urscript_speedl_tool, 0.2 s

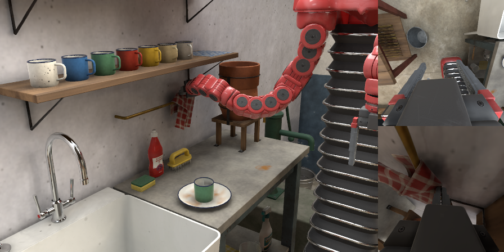R -47 387 1729, -37 33 87, -13 -94 30, 2. L 433 362 777, 0 100 0, -80 0 60, 80. Camera 735, -1 31 95, 100 2 0

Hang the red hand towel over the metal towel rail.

speedl(in_tool([0.009, -0.014, 0.022, 0.00, 0.00, 0.00]), a=5) # right
rq_move(250) # right
speedl(in_tool([0.000, 0.000, 0.000, 0.00, 0.00, 0.00]), a=5) # left
rq_move(0) # left
